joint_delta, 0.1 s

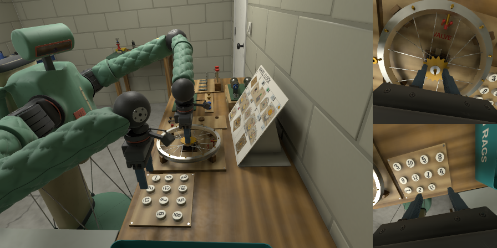R joints 110 80 -94 122 -79 101 -137, 582 -465 128, 0 0 -100, 1 -100 0, 62. L joints 110 14 -104 103 107 -77 86, 666 -148 54, 1 0 -100, 2 -100 0, 38. Torso joints 511. Base. Camera 780 -947 559, -13 87 -48, 99 10 -8

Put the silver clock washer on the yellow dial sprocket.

L505501505500505494499500 B500500500
